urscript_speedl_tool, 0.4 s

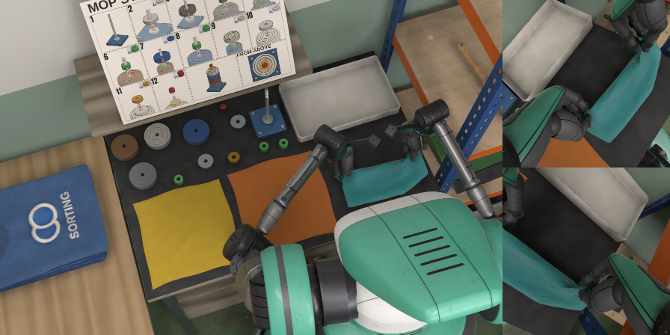R 370 1640 763, 16 87 -46, -27 49 83, 0, tips 15 38 122, 22 50 126, 5 51 124, -13 47 122, -27 49 110. L 195 1638 706, 16 86 -48, -14 -46 -88, 0, tips 17 -52 118, 21 -63 125, 4 -60 124, -13 -58 122, -28 -87 110. Base. Camera 1709, -4 91 41, 100 4 0

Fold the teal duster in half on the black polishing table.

speedl(in_tool([0.002, 0.061, 0.013, -0.14, 0.01, -0.01]), a=5) # right
rq_move(255) # right
set_thumb([0.000, 0.000, 0.000]) # right
set_index([0.000, 0.000, 0.000]) # right
set_middle([0.000, 0.000, 0.000]) # right
set_ring([0.000, 0.000, 0.000]) # right
set_little([0.000, 0.000, 0.000]) # right
speedl(in_tool([-0.025, -0.055, 0.015, 0.13, -0.05, 0.00]), a=5) # left
rq_move(255) # left
set_thumb([0.000, 0.000, 0.000]) # left
set_index([0.000, 0.000, 0.000]) # left
set_middle([0.000, 0.000, 0.000]) # left
set_ring([0.000, 0.000, 0.000]) # left
set_little([0.000, 0.000, 0.000]) # left
set_base([0.000, 0.000, 0.000])
